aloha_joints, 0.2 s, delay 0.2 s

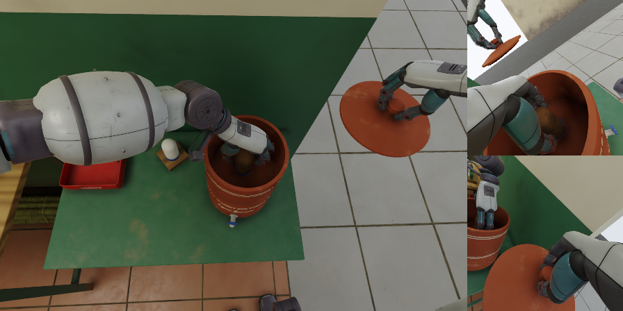R joints 58 106 -37 134 88 -41 15, 510 -391 429, 5 2 -100, 91 41 6, 18, tips 21 37 153, 30 78 154, 5 75 154. L joints 123 34 -117 113 119 -37 -47, 545 -42 273, 0 0 -100, 27 96 0, 58, tips 21 -19 153, 30 -97 154, 6 -97 154. Torso joints 482. Camera 286 99 925, 39 -16 -91, -29 -95 4
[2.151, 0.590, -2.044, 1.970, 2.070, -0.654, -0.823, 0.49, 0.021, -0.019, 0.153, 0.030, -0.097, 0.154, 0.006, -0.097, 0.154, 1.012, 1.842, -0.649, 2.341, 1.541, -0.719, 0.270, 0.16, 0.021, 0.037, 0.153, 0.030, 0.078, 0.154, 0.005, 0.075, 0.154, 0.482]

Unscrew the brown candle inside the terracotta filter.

[2.021, 0.469, -1.877, 1.767, 2.233, -1.173, -1.511, 0.49, 0.021, -0.019, 0.153, 0.030, -0.097, 0.154, 0.006, -0.097, 0.154, 1.015, 1.849, -0.649, 2.343, 1.550, -0.717, 0.266, 0.03, 0.023, 0.051, 0.149, 0.029, 0.068, 0.151, 0.006, 0.070, 0.152, 0.482]
